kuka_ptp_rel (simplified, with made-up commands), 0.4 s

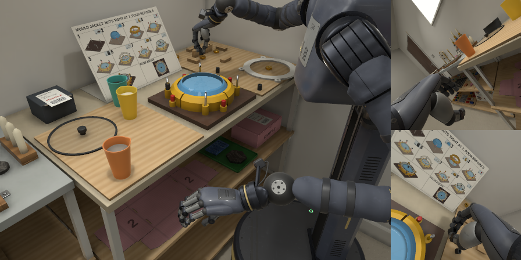R joints 24 64 -18 128 38 -100 70, 463 -374 947, 1 0 -100, 82 -57 1, 9, tips 15 32 124, 23 55 125, 6 57 125, -10 44 56, -22 42 51. L joints -45 31 10 128 -19 -24 53, 374 354 781, 50 7 -87, -86 -11 -50, 44, tips 15 -18 124, 21 -76 125, 4 -77 125, -12 -77 121, -27 -78 109. Torso joints 668. Base. Camera 291 866 1396, 13 -82 -56, -99 -15 -1

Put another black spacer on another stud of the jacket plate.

R: PTP_REL {A1 2.62, A2 -5.10, A3 -5.02, A4 2.18, A5 -4.08, A6 -3.65, A7 1.27}
R: GRIP(0.0)
R: SET_thumb({thumb_x -1.0, thumb_y -3.3, thumb_z 1.3})
R: SET_index({index_x 0.5, index_y 2.1, index_z 0.2})
L: GRIP(43.8)
